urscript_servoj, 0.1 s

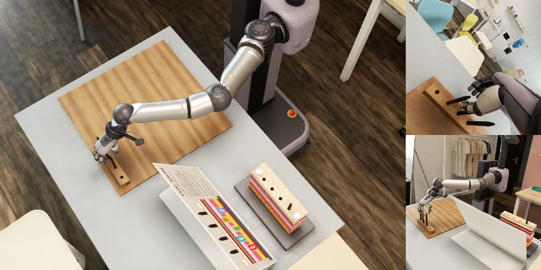R joints 95 61 -95 58 108 -60 -33, 75 -787 133, 0 0 -100, -2 -100 0, 24, tips 12 21 105, 18 58 105, 3 58 106, -11 58 102. Torso joints 734. Base. Camera 794 -878 1576, -37 24 -90, 58 81 -2
servoj([1.6533, 1.0639, -1.6650, 1.0075, 1.8794, -1.0437, -0.5723])
rq_move(178)
set_thumb([0.012, 0.021, 0.105])
set_index([0.018, 0.058, 0.105])
set_middle([0.003, 0.058, 0.106])
set_ring([-0.011, 0.058, 0.102])
set_torso([0.734])
set_base([0.000, 0.000, 0.0000])

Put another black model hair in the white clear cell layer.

servoj([1.6328, 1.0649, -1.5957, 1.0093, 1.8696, -0.9973, -0.5911])
set_thumb([0.013, 0.021, 0.105])
set_base([0.000, 0.000, -0.0001])
